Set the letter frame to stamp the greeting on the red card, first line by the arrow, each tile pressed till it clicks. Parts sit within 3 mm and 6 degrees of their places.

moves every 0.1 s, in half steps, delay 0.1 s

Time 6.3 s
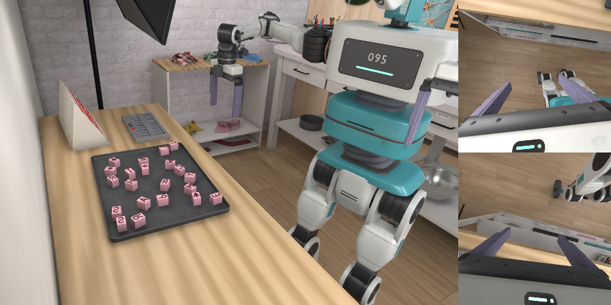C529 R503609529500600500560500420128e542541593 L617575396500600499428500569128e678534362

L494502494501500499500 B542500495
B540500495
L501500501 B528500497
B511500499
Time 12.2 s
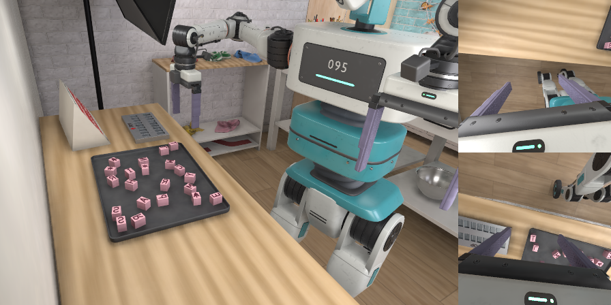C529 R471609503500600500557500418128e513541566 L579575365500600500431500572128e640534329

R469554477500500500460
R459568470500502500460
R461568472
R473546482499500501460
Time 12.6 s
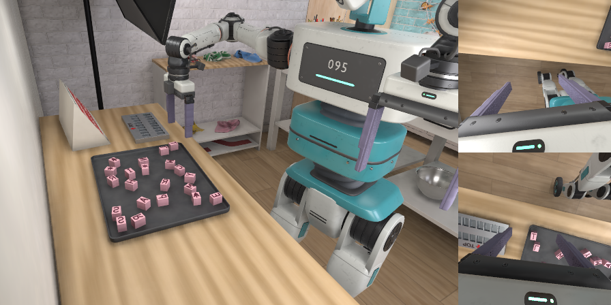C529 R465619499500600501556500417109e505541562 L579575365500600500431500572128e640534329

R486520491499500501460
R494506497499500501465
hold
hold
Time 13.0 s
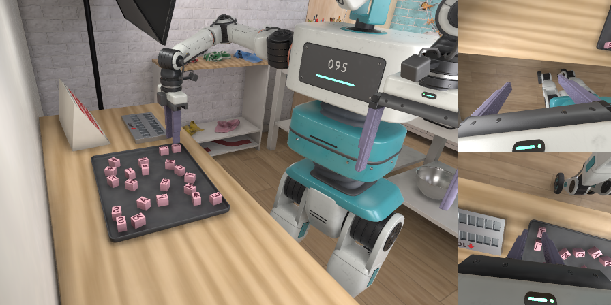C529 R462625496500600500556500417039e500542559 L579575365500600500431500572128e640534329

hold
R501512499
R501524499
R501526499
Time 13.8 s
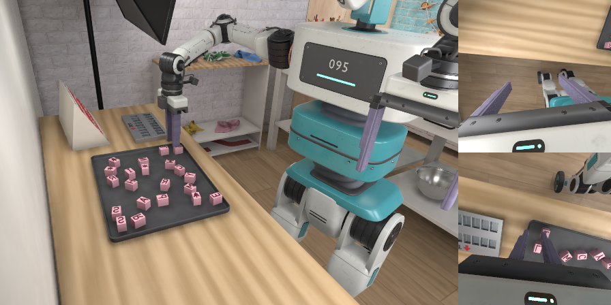C529 R462629496500600499556499417034e500542558 L580575365500600500431500572128e640534329

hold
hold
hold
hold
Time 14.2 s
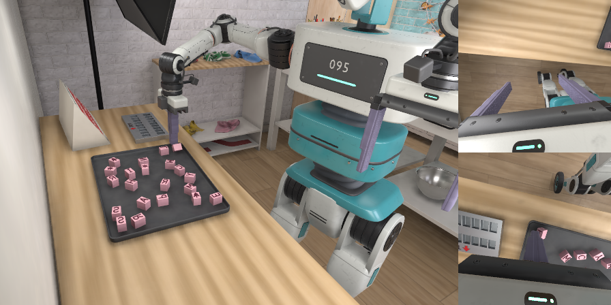C529 R462629497500600500556500417000e500542558 L580575365500600500431500572128e640534329

R504512490
R507492487
R504472490
R500460497500504500500
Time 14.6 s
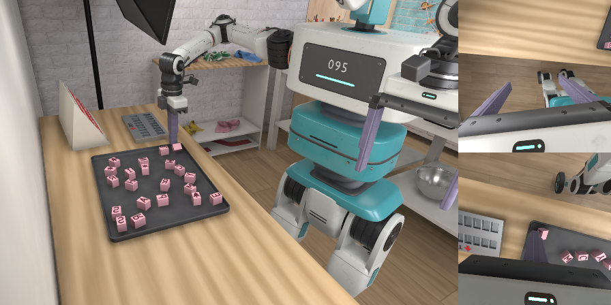C529 R462628496500600500556500417000e500542558 L579575365500600500431500572128e640534329

R497454506500512500500
R493464513500530500500
R486476520500548500500e513502510
R480486528500568500500e513506510
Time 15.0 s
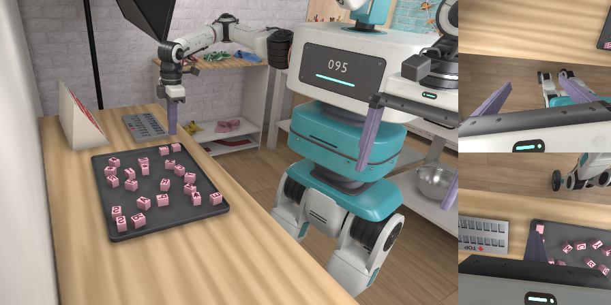C529 R460620498500600500542500409000e502541560 L579575365500600500431500572128e640534329

R479494535500582500500
R476498541500592500500
R476500541500596500500
R473500541500598500500
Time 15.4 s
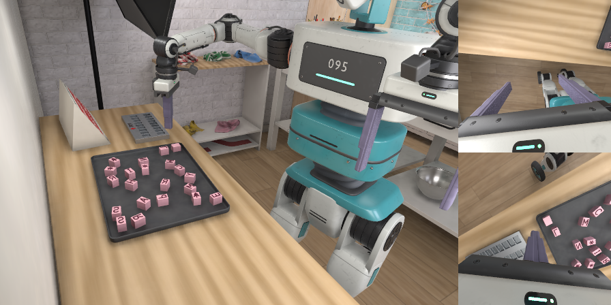C529 R456618506500600500480500402000e505542562 L579575365500600500431500572128e640533329

R473500541500600500500
R474500542500600500500e507502504
R474500542500598500500e507506504
R474500542501598501500
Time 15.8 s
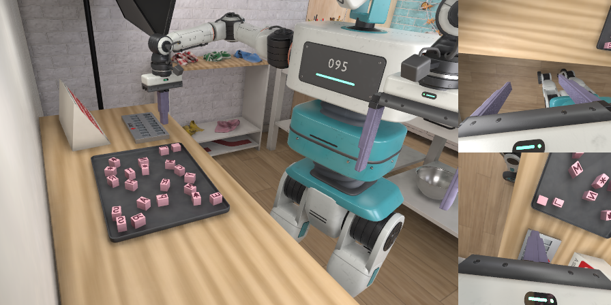C529 R450618515500600500418500443000e507541563 L579575365500600500431500572128e640533329

R474500542501598501500
R473500541500598500500
R473500541500598500500
R474502540501598501500e500504500
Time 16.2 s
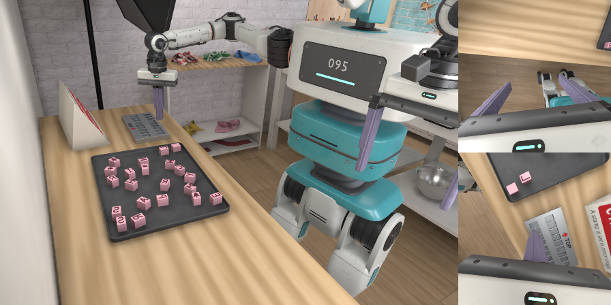C529 R444618524501600500401501514000e508541563 L579575365500600500431500572128e640533329

R474504540501598501500e500506500
R477506537500586500500e500502500
R480510531500572500500e494500497
R486514523501554501500
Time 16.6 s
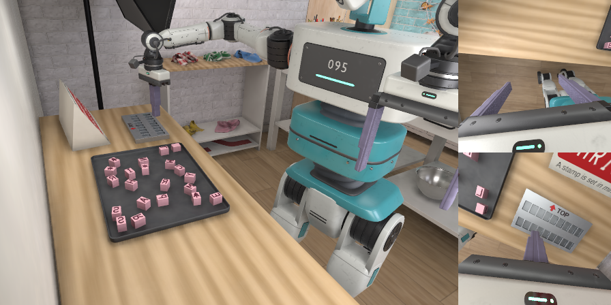C529 R439619533501600499432501573000e507541563 L579575365500600500431500572128e640534329

R491516514501536501500
R496516507501520501500
R499514504500508500500
R499508501500502500500
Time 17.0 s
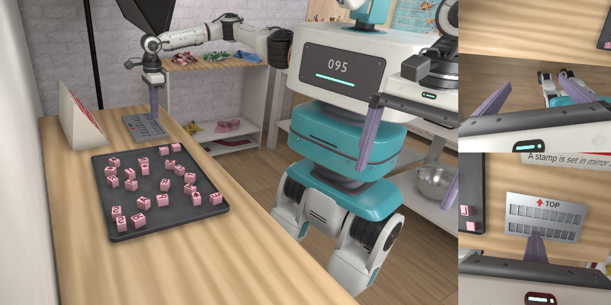C529 R438623536500600500452500588000e506541562 L579575365500600500431500572128e640534329

hold
R500500500
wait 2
R510488484500500500540
R523476466500502500540
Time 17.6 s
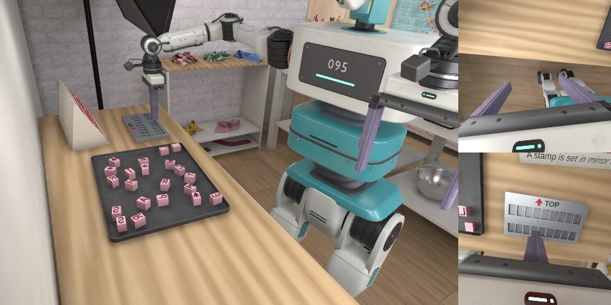C529 R438623536500600500452500588000e506541562 L579575365500600500431500572128e640534329

R537476444500504500540
R550484422500506500540
R563492401500506500540e500502500
R571496390499506499540e489506494
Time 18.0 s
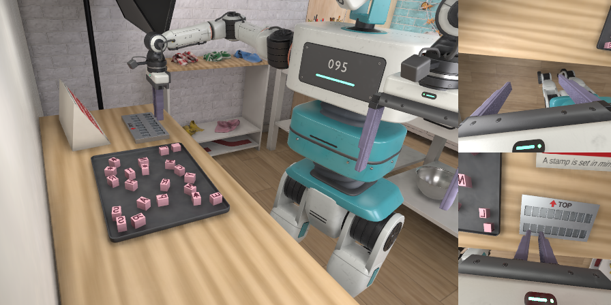C529 R445619524500600500454500589032e508540563 L579575365500600500431500572128e640534329

R568498396499506499530e477512489
R557500410499506499500
R543502435
R528502458499502499500
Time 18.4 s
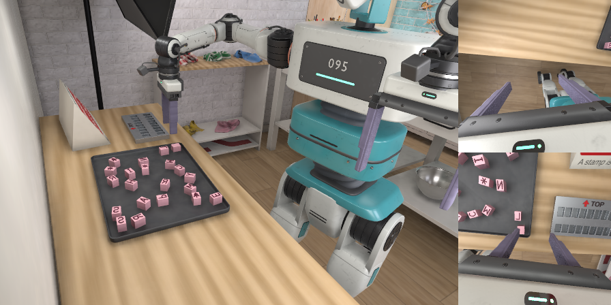C529 R459618502499600500459499591080e504542561 L579575365500600500431500572128e640533329

R516500476
R507500487
hold
hold
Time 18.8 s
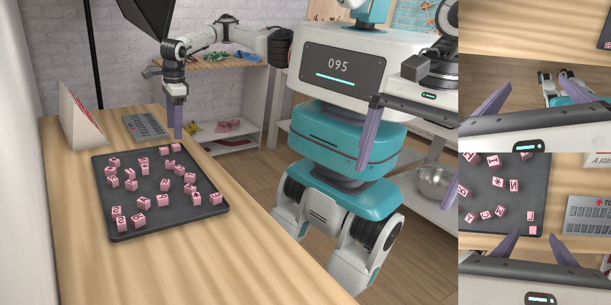C529 R463618495500600500460500591080e502542560 L579575365500600500431500572128e640533329

hold
hold
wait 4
R500500500500490500460
R500500500500476500460
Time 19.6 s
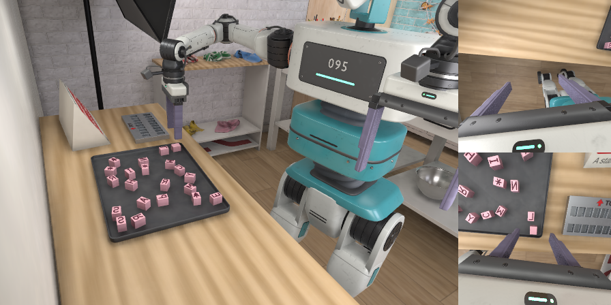C529 R463618495500600500459500591080e501542560 L579575365500600500431500572128e640533329

R501500499500460500460
R501500499500446500500
R501500499500430500500
R503500500500418500500
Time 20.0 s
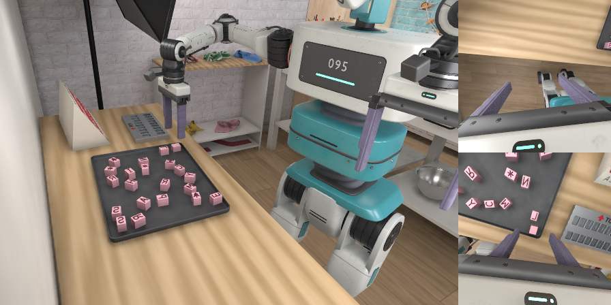C529 R463618495500600500435500576080e501542559 L579575365500600500431500572128e640533329

R503502500500414500500
R501504499500414500500
R501504499500414500460e499506499
R501506499500416500478
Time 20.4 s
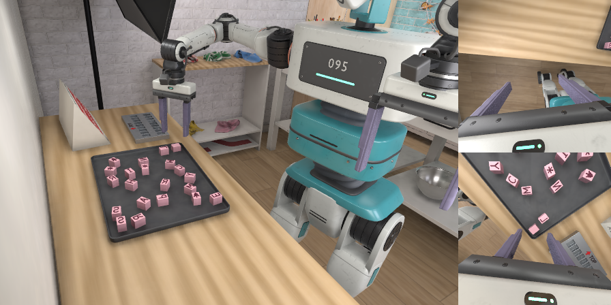C529 R464619495500600500403500523057e501541559 L579575365500600500431500572128e640533329

R503506500500426500500
R501504501500436500500
R500502500500450500500
R501504499500464500500
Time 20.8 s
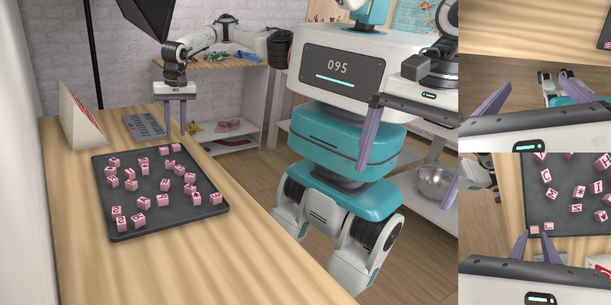C529 R464620495500600500406500467035e501542559 L579575365500600500431500572128e640534329

R501524499500480500500
R500546500
R499550501
R500540500500500500500
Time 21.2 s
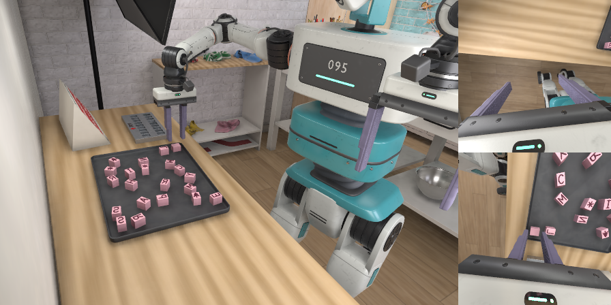C529 R464625495500600500413500451035e500542559 L579575365500600500431500572128e640534329

R500524500
R500512500
hold
R500500500
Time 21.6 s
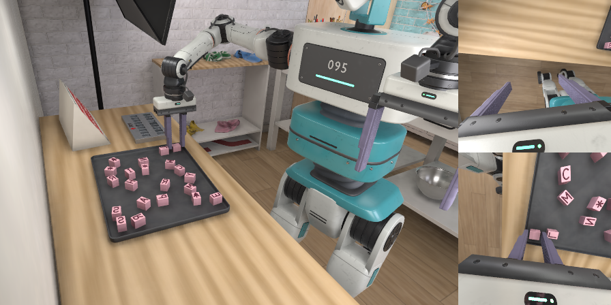C529 R464631495500600500413500451035e499542558 L579575365500600500431500572128e640534329

hold
hold
R500500500500500500465
hold
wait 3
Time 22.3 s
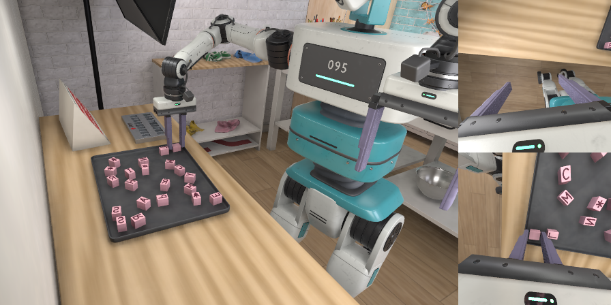C529 R464631495500600500413500451034e499542558 L579575365500600500431500572128e640534329

hold
R500490500
R500470500
R503456486500488500500
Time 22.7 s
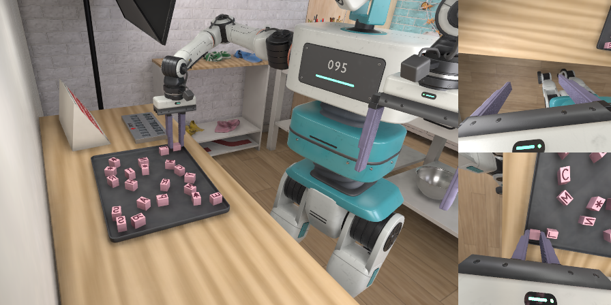C529 R464630495500600500413500451027e499542558 L579575365500600500431500572128e640534329

R510452462500464500500
R514466443500444500500
R516488434501436499500
R513506445501448499500
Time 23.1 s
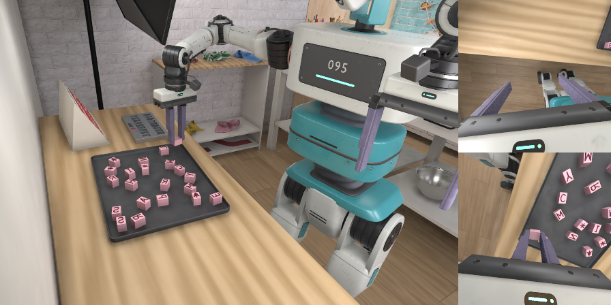C529 R466621486500600500432500427027e496543556 L579575365500600500431500572128e640534329

R507514470500470500500
R503514489497488500500
hold
R500510500500500500500
